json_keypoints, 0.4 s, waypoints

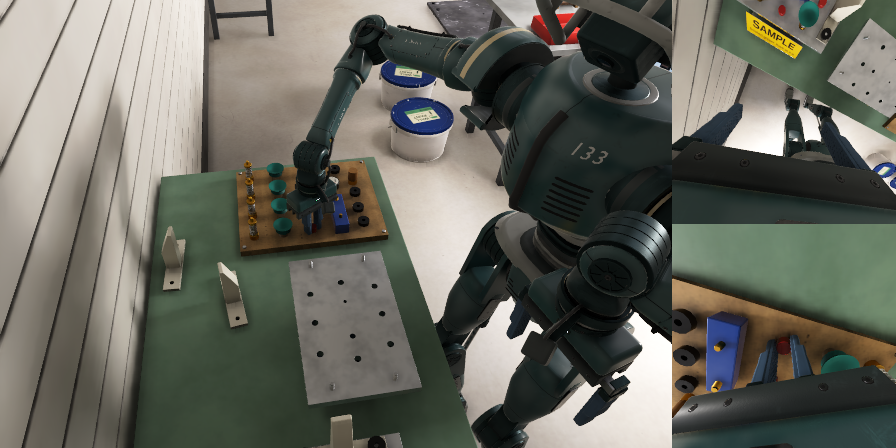R 361 -372 17, 0 0 -100, 96 27 0, 19. L 315 259 353, 0 0 -100, 0 -100 0, 110. Base. Camera 675 425 902, -30 -63 -72, -91 41 2
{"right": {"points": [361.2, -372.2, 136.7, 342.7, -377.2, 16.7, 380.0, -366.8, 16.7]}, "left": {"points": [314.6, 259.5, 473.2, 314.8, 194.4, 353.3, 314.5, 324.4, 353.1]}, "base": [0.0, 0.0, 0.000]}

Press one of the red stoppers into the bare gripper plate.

{"right": {"points": [371.9, -345.5, 202.4, 357.4, -349.3, 82.4, 387.3, -341.1, 82.5]}, "left": {"points": [314.8, 259.5, 473.2, 315.0, 194.3, 353.3, 314.7, 324.3, 353.1]}, "base": [0.0, 0.1, 0.000]}
